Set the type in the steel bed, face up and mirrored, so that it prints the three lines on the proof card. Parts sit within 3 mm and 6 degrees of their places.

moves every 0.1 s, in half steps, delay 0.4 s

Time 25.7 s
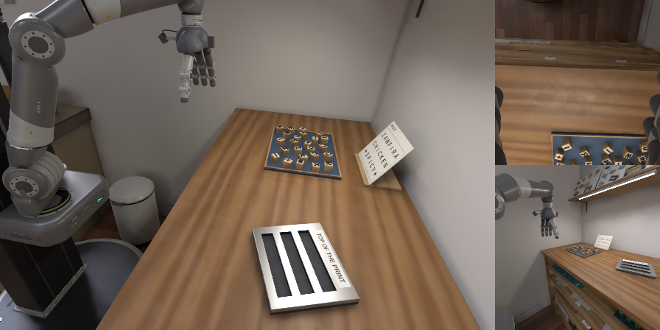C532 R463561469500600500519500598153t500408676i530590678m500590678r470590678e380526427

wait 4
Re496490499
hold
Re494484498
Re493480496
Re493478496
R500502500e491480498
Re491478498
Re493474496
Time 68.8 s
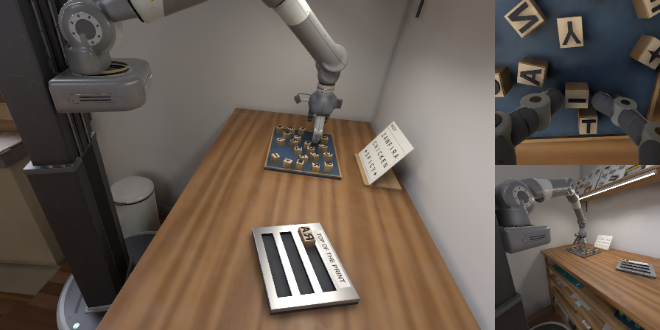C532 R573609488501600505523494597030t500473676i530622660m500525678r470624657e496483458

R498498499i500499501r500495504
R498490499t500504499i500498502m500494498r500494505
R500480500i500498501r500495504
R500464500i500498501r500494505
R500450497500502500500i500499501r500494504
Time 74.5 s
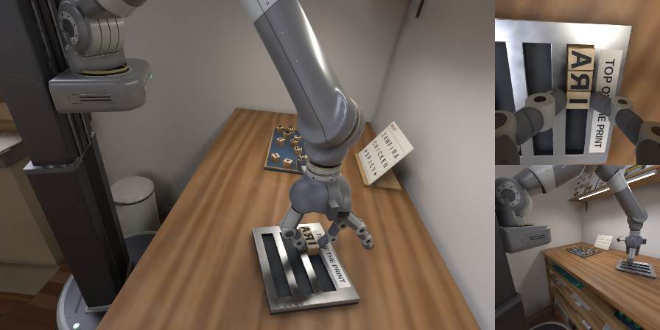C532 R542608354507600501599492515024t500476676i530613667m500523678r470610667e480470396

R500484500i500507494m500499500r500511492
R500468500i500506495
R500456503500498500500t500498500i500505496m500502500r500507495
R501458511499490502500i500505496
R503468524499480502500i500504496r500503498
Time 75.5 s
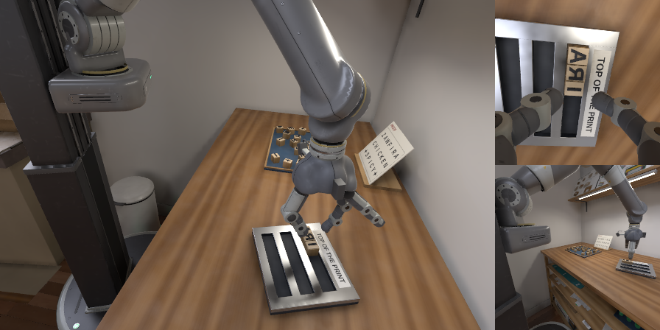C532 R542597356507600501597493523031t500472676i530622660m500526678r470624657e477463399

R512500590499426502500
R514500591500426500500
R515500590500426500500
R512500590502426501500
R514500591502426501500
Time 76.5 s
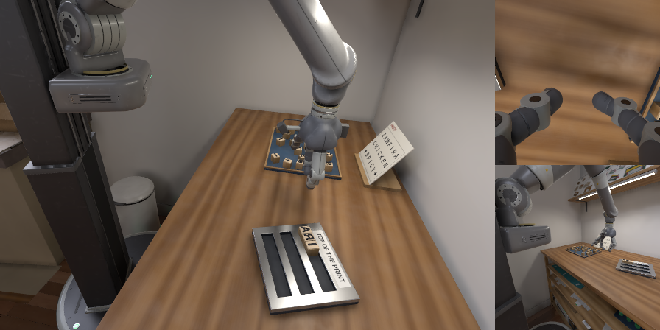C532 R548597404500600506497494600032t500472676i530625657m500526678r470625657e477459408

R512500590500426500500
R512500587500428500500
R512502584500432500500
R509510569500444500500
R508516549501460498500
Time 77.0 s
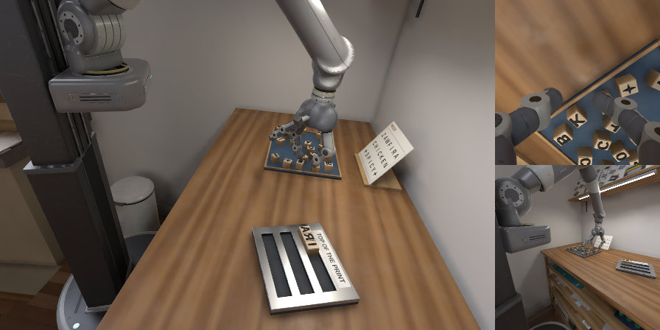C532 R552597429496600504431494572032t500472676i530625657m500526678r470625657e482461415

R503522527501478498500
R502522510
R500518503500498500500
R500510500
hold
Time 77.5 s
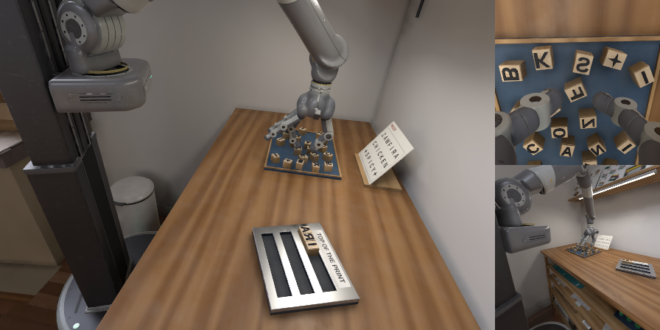C532 R555599450495600501402494521032t500472676i530625657m500526678r470625657e488466422

hold
R500510500
R501522498500498500500
R501526498
R500522500
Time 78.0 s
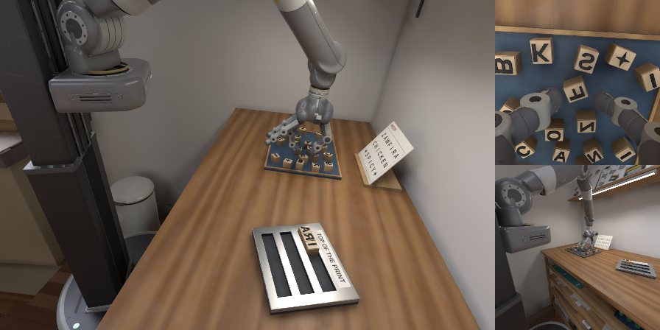C532 R555603451495600501402495517032t500472676i530625657m500526678r470625657e489469423

R499514502
R499508502t500505500m500495500
Rt500506500
Rt500506500m500495500
R500500500t500505500m500494500
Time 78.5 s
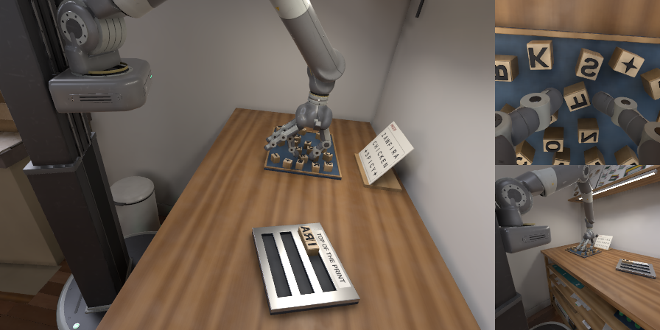C532 R555608451495600501402494516032t500472676i530625657m500526678r470625657e491472423

Rt500503498i500498502m500495498r500499501
Ri500493506r500496503
Rm500495497r500495505
R500492500t500503499i500493506m500495498r500495504
R500480500i500494505r500493505
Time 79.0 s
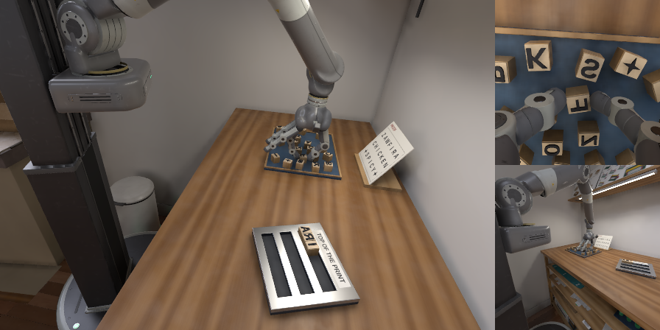C532 R555609451495600501401495516024t500476677i530625657m500523679r470625657e491473423

R498462499
R500448497i500498501m500496499r500494505
R499450489500508500500r500495503
R498462475500522500500
R494480449502542501500i500497502r500499501
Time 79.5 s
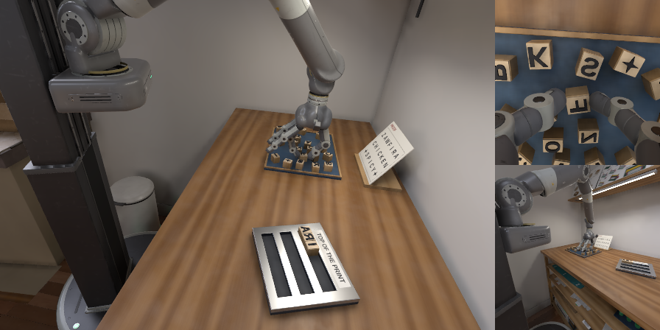C532 R555607451495600501401495516023t500476676i530617664m500522678r470618662e491471423

R491492428500558503500r500500501
R488498413500570503500
R489500406502578501500r500501499
R489500403502580501500r500504496
R488500404502578501500
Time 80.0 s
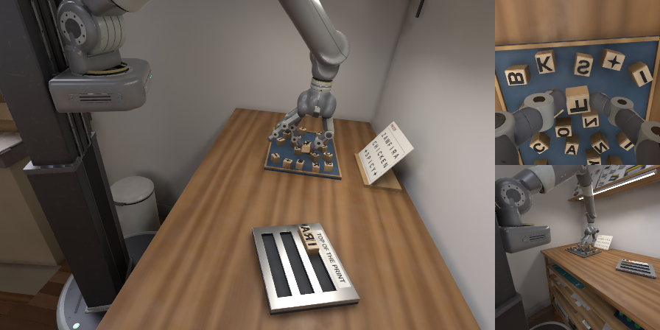C532 R554596445495600502406495534024t500476676i530614665m500522678r470611667e485464420

R489500406502578501500
R488500404502578501500
R488500404502578501500
R488500404502580501500
R488500404500580500500
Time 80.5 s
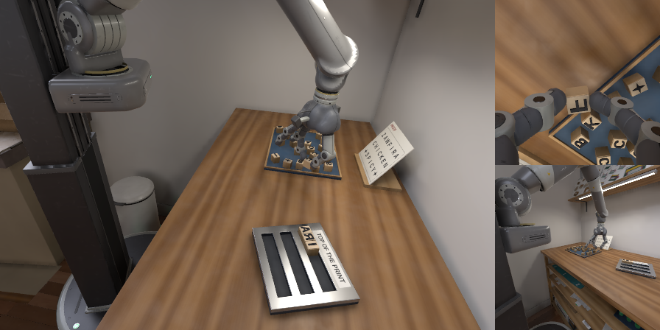C532 R551596419497600506453493588024t500476676i530611667m500522678r470610668e480461411

R488500404501578498500
R488500407501578498500
R486500406501578498500
R488500407501578498500
R488500407501578498500
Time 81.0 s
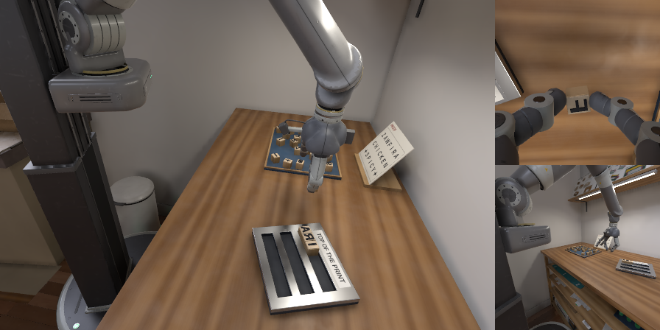C532 R548596392502600509529491595024t500476676i530611667m500522678r470611668e476460404

R488500407501578498500
R489500411500574497500
R491508431498560499500
R492514451500542500500
R497518473500524500500
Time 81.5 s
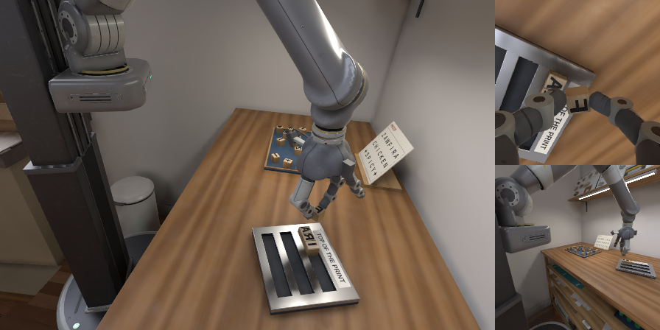C532 R545596366509599506587489548024t500476676i530611667m500522678r470611668e474461398

R499518489498510499500
R498514499
R499508502
hold
hold
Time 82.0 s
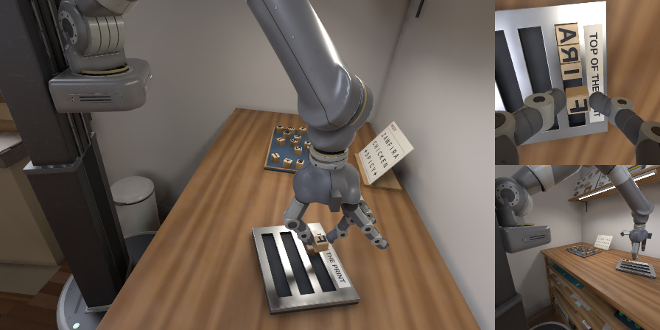C532 R543598348512599502599488499024t500476676i530611667m500522678r470611668e476466395

hold
R500508503500502500500
R497518503
R497522503
R499518502
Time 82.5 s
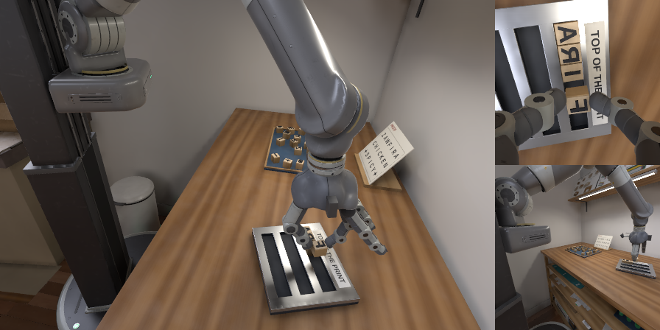C532 R543601348512599501599488498024t500476676i530611667m500522678r470611668e477467395

R499512502
R499508502
R499506502
R499506502
R500506503499500507500
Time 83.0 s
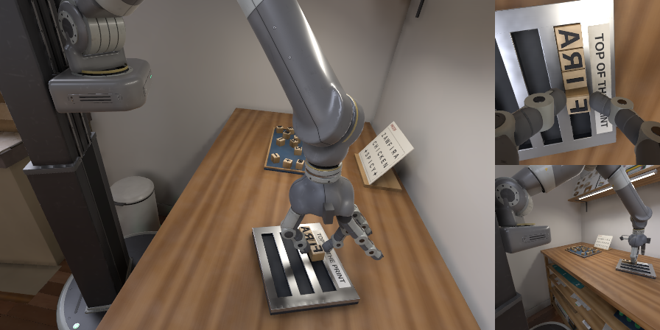C532 R542605349512599501599488497024t500476676i530611667m500522678r470611668e478469394

R503506503498500511500
R503506503
hold
R498498499
hold
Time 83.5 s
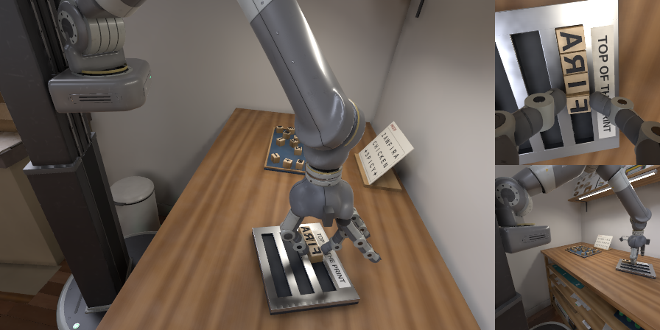C532 R542607349509600501600491497023t500476676i530611667m500523678r470611668e479471395

Rt500502499m500496499r500505496
Rt500501500m500499500r500502499
Rt500499500m500501500r500501500
Rt500498500m500502500
Rt500498500m500502500
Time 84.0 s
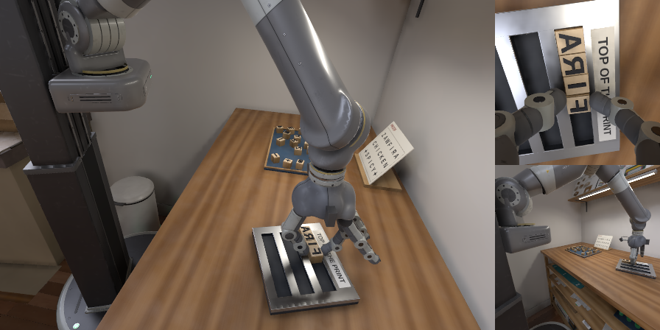C532 R542608350507600500600493497023t500476676i530611667m500523678r470611668e481472396

hold
Rt500498500i500504497r500504497
R500492500i500508494r500508494
R500484500i500510492r500511492
R500468500i500509493e498484514
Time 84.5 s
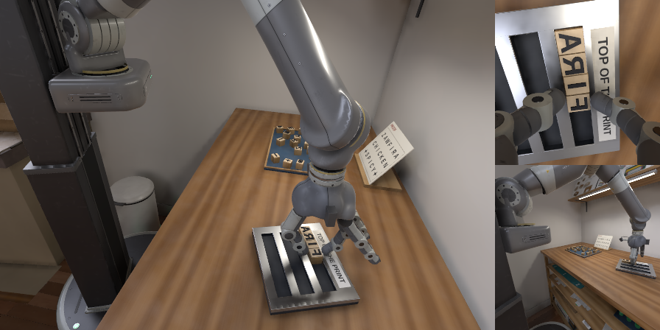C532 R542607350507600500600493497027t500474676i530611667m500525678r470610669e481472396

R499458504i500506495r500508493e494476519
R501458517500504500500i500504497r500505496e493472520
R502468531499508502500i500502498r500505496
R504482562500516503500r500504496
R507496593502522501500
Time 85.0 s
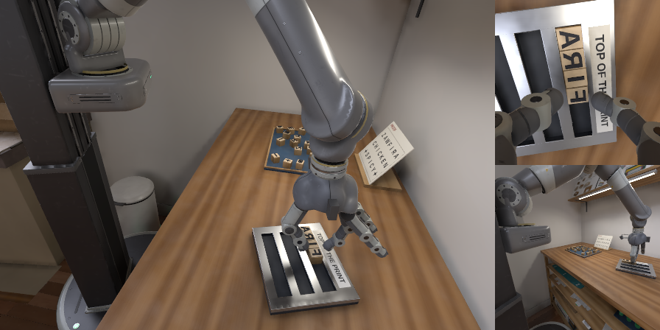C532 R542602349508600500600492497029t500473676i530622660m500525678r470619662e480470398

R509500611500526500500i500504496r500503497
R508500618499528502500i500505496r500505496
R509500621500528503500
R509500621502530501500r500503497
R509500621500530500500i500501499
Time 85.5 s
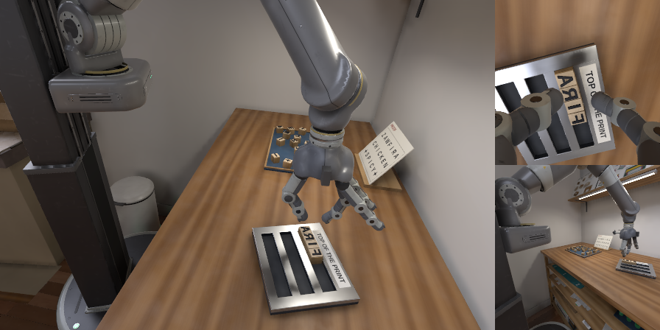C532 R543597366507600499598493483030t500473676i530620661m500525678r470621660e480462408

R507500623500528500500
R509498624502528501500
R509500621502530501500
R509500621500530500500
R509500621500530500500
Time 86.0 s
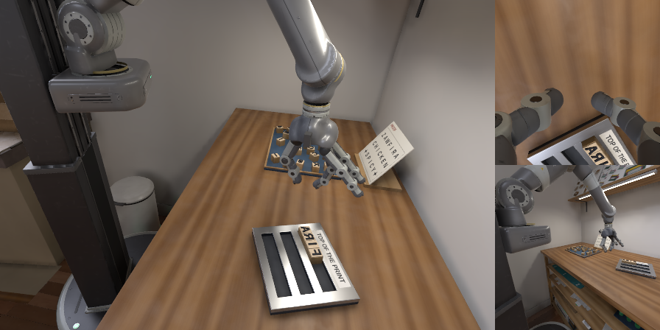C532 R546597400506600497589493456030t500473676i530625657m500525678r470625657e482456432

R509500621502528501500
R509502621502528501500
R510500620500530500500
R509500621500530500500
R509500621502528501500
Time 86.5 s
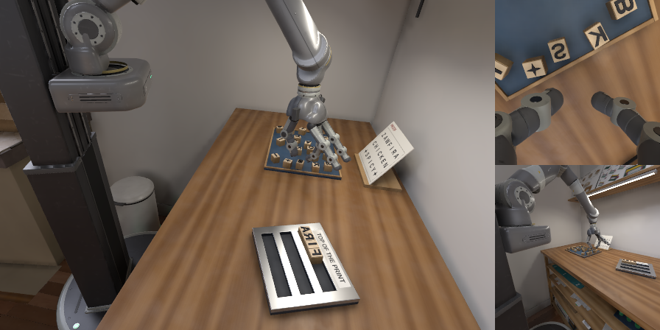C532 R548597434505600496573494432030t500473676i530625657m500525678r470625657e480456456

R508504613502526501500
R506510590500522500500
R503516566500516500500
R503522537500508500500
R502524513
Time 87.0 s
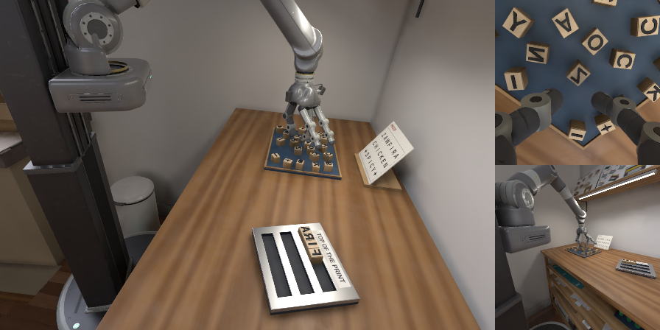C532 R551597468503600495551495414030t500473676i530625657m500525678r470625657e476461478

R502518501
R500508500
hold
hold
R501500498
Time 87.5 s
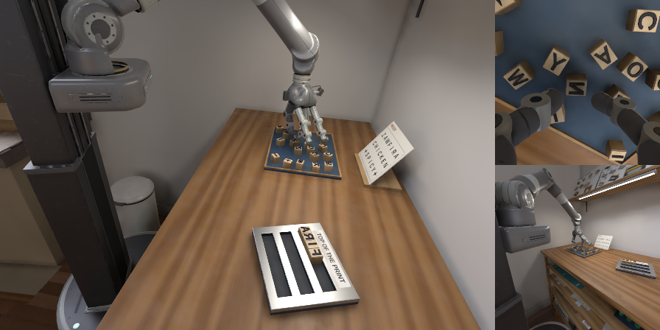C532 R551602481502600494542494409030t500473676i530625657m500525678r470625657e475468488

hold
R500502500
R500510500
R500520500
R500524500
R500522500
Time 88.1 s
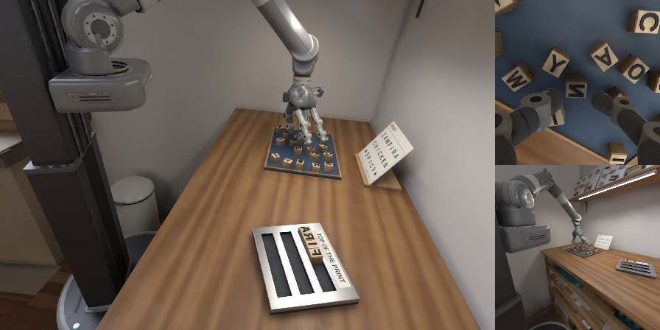C532 R551603481502600495542494409030t500473676i530625657m500525678r470625657e475469488

R500514500
R500508500t500504500m500496500
R500504500t500505500m500495500
Rt500505500m500495500
Rt500501500m500499500
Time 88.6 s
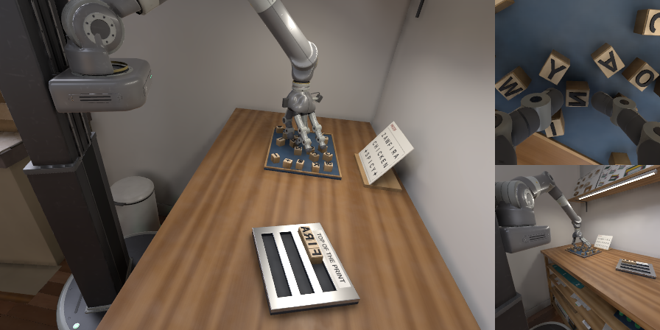C532 R551608481502600495542494409030t500473676i530625657m500525678r470625657e477472489

Rt500502499i500497502m500495498r500496503
Ri500495505r500493506
Rt500504499i500493506m500494498r500493506
R500492500i500492506r500494505
R500480500r500492506
R500462500i500495503
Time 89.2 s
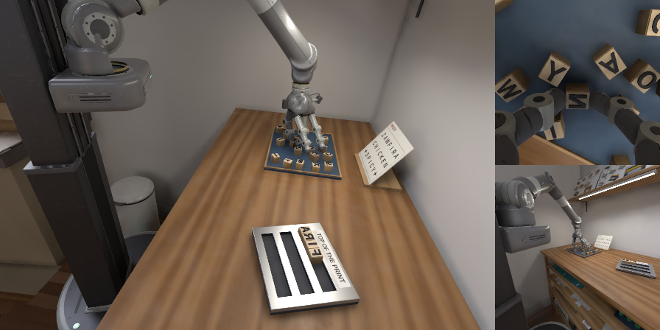C532 R552609481502600495542494409024t500475676i530624658m500522678r470624657e478472489

R500448497500498500500i500496503
R497450485500494500500e481468491
R493462468500490500500e488470484
R488480437500482500500
R482492408500472500500
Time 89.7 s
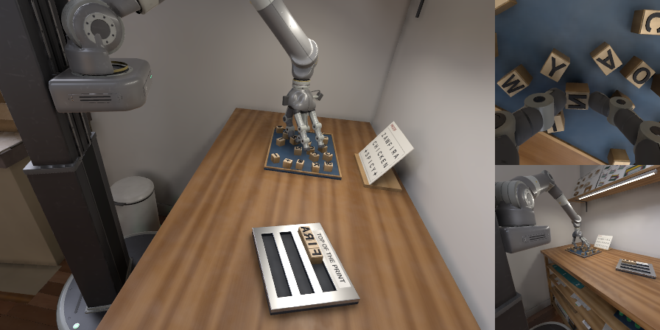C532 R552604481502600495542494409023t500476676i530614665m500521678r470613666e476470488

R479498387500466500500
R477500380497464500500
R476500378497462500500
R477500380498462499500
R477500377498462499500
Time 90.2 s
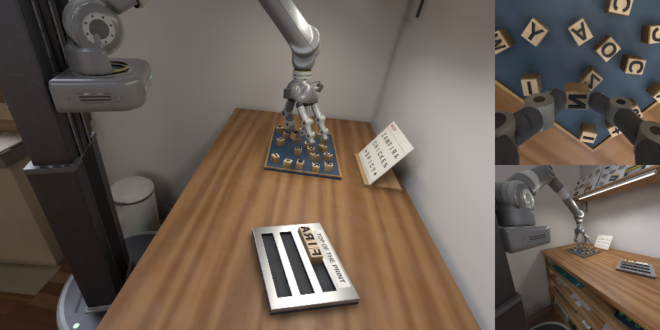C532 R549596467504600495555494417023t500476676i530611668m500521678r470612667e474460480

R477498377498462499500
R476498378498464499500
R476500378498464499500
R476500378500462497500
R477500377500462497500
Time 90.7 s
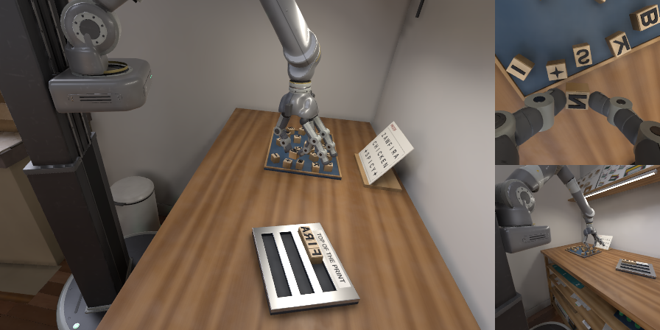C532 R543596433507600495581492442023t500476676i530611668m500521678r470612667e477452456

R476500376498464499500
R477500377498462499500
R479500381500462497500
R478502385500466497500
R481506406501472498500
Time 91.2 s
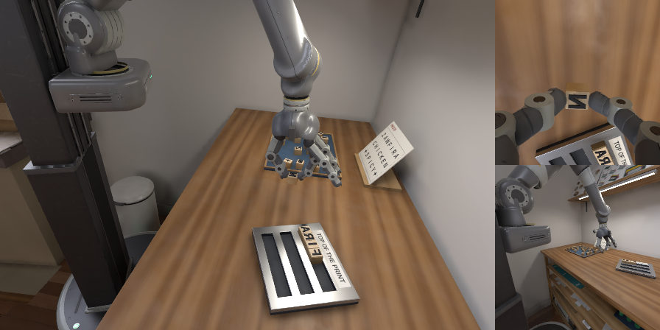C532 R536596399510599498596490476023t500476676i530611668m500521678r470612667e475449428

R485514434501480498500
R495518464498488499500
R498520487
R500512497
R500506500
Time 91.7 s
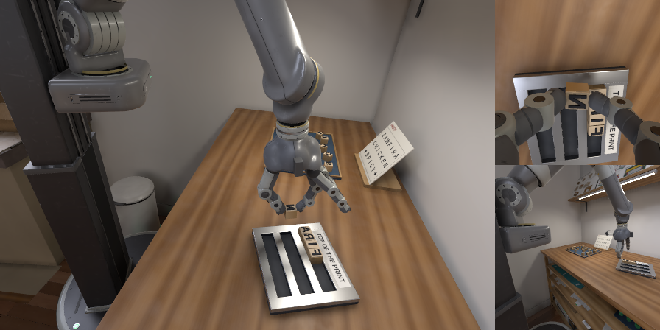C532 R530596368512599502599488509023t500476676i530611668m500521678r470612667e469453403

R500504500
hold
hold
hold
R500508500500498500500
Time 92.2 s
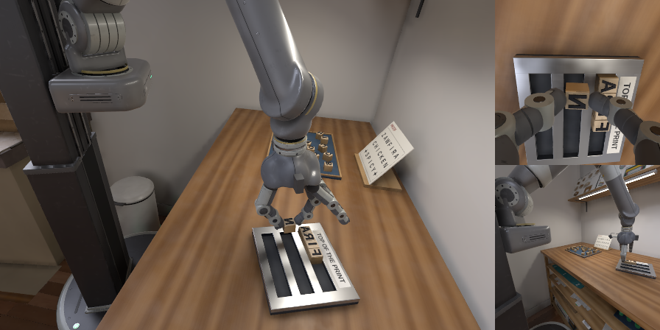C532 R529600363512599502598488514023t500476676i530611668m500521678r470612667e469456398

R500518500500496500500
R500522500
R500518500
R499512502
R499508502
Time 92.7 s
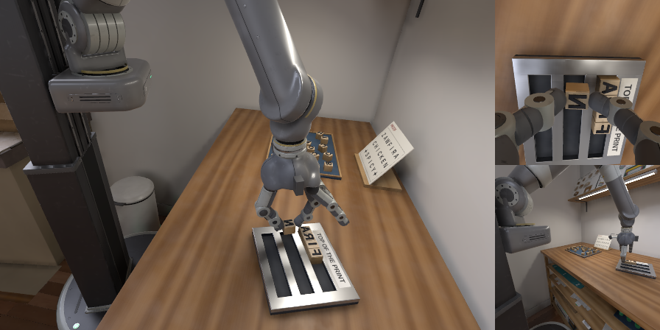C532 R529602363512599502598488515023t500476676i530611668m500521678r470612667e470457398

R499506502
R497506500
R499506502
R499504502
R499502502
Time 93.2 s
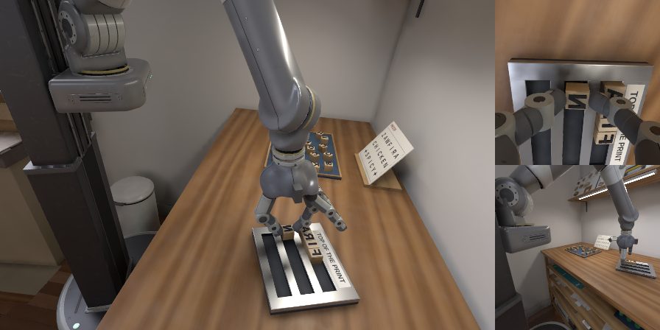C532 R529606363512599502598488516023t500476676i530611668m500521678r470612667e471459396

hold
hold
Rt500502499m500498499
Rt500499500m500499500
Rt500498500m500501500
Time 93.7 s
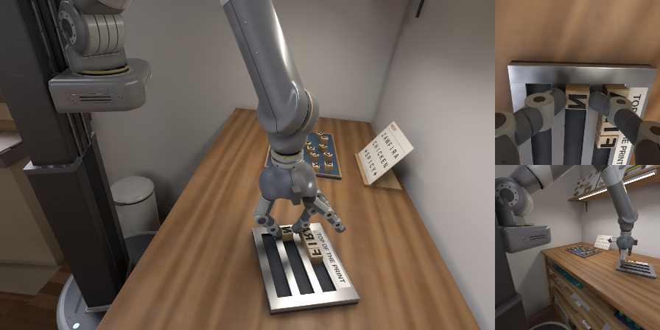C532 R529607363512599502598488516023t500476676i530611668m500521678r470612667e471460396

Rt500497500m500502500
hold
hold
R500496500i500501499r500501499
R500490500i500507495r500507495
R500476500i500510492r500510493
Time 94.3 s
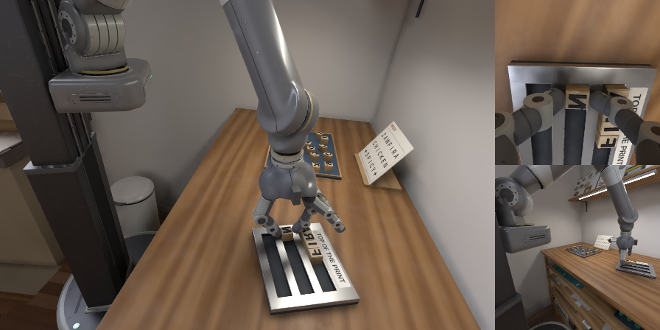C532 R529607363512599502598488516026t500474676i530611668m500523678r470612667e471460396

R500462500i500510492r500510492
R501458508500504500500i500507494m500502500
R504464522500512500500i500505496r500504497
R508476549502526501500
R513490580500542503500
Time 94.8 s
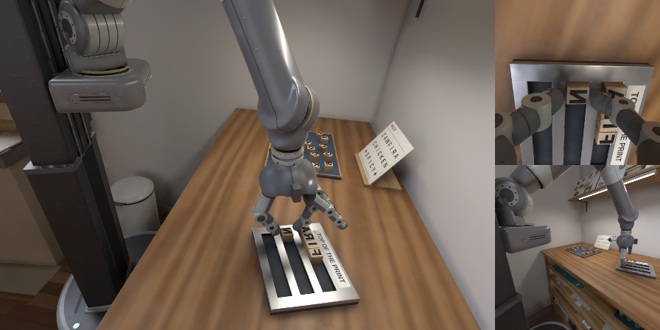C532 R529605363512599502598488516028t500473676i530616664m500524678r470617663e470458397

R517498599500554503500r500501499
R517500605499556502500e530490608
R517500602499556502500
R517498605502558501500
R518500608502558501500
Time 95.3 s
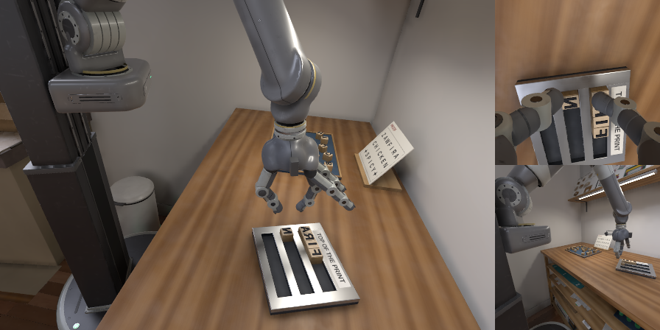C532 R530597373512599500599488496030t500473676i530624657m500526678r470624657e470451408

R518500608500558503500
R519500609500558503500
R519502612502560501500
R520500618502564501500
R520500621502568501500
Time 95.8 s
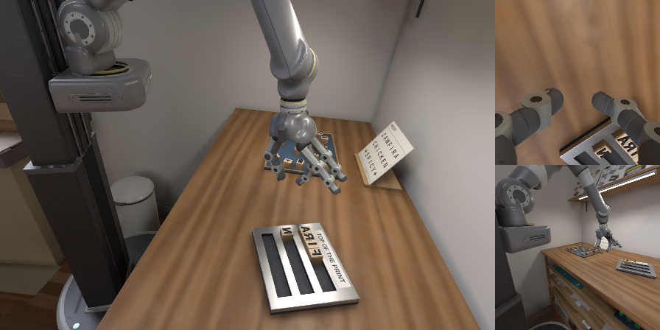C532 R535597403509599494582489443030t500473676i530624657m500526678r470625657e477450438

R521500622500568500500
R520502623502568501500
R520502623503566500500
R521500622501566498500
R521500622501568498500
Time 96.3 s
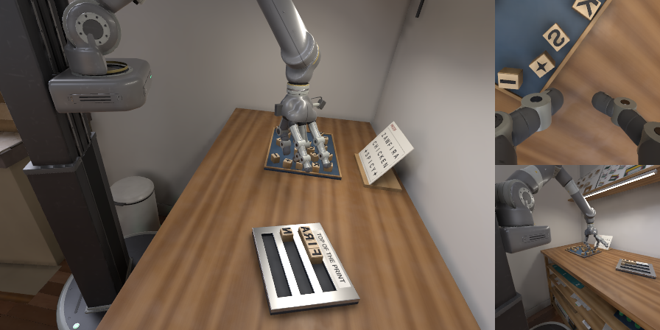C532 R541596435503600492534491406030t500473676i530624657m500526678r470625657e476456469

R520500621503568500500
R520500621503568500500
R521502619501566498500
R518502619503564497500
R516506604503556497500
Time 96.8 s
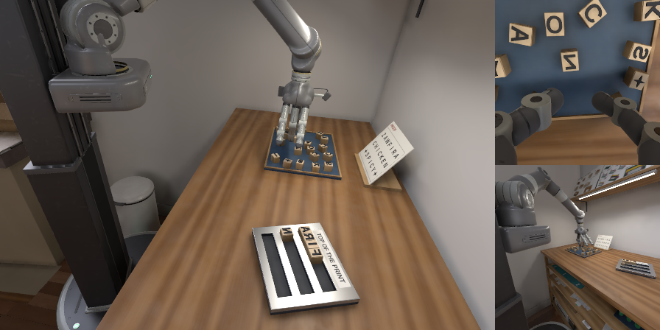C532 R546597469498600493469492405030t500473676i530624657m500526678r470625657e471469494

R514514578501544498500
R511520549501530498500
R504524522503514500500
R500520506503504500500
R501512498
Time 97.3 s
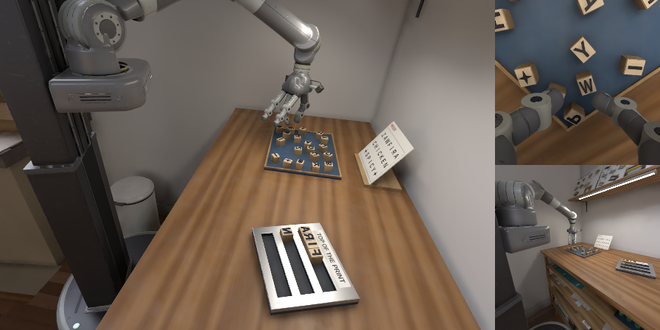C532 R551597502495600496419494441030t500473676i530624657m500526678r470625657e466484509

R500506497
hold
R500500500
hold
hold
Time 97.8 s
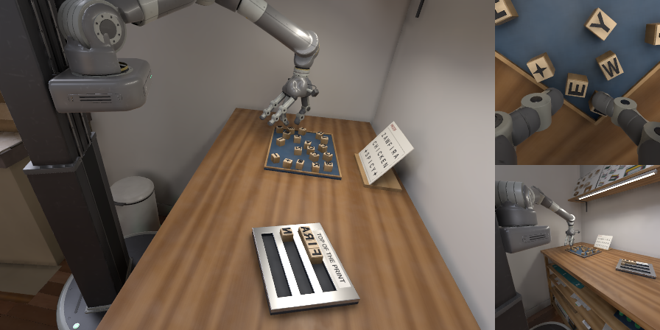C532 R553602509495600497412494454030t500473676i530624657m500526678r470625657e467490511

R500512500
R501522498
R501524498
R500520500
R498514499
R498508499t500505500m500496500
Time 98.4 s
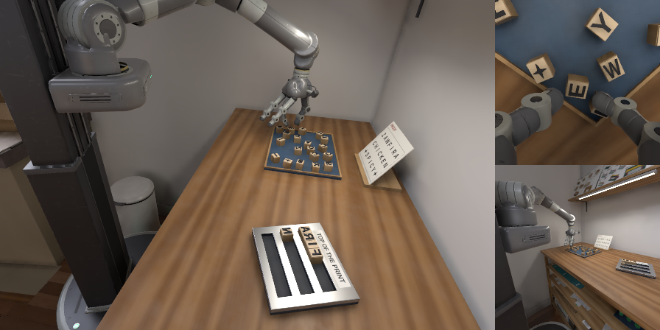C532 R553604509495600498412495453030t500473676i530624657m500526678r470625657e467491511

R500504500t500506500m500495500
Rm500495500
Rt500501500m500499500
Rt500503499i500497502m500495498r500497503
Ri500493506r500493506
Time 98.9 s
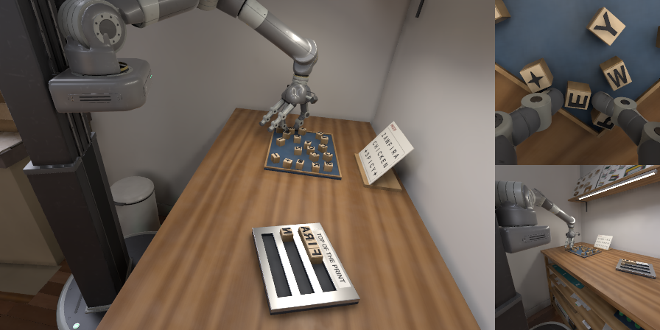C532 R553609509495600498412495453029t500473676i530624657m500525678r470625657e468494511

Rt500504498i500493506m500494498
R500492500i500494505
R500480500t500504499i500493505r500495504
R500460500r500494504
R498448496500498500500i500495503
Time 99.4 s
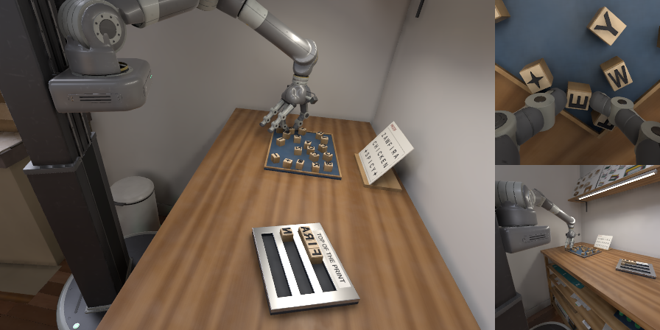C532 R553609509495600498412495453023t500477676i530620660m500523678r470621660e468494511

R497450485500492500500i500497502r500496503
R495462469500482500500
R491480440499468502500e500468484
R488492413499454502500r500498501
R485498395499444502500
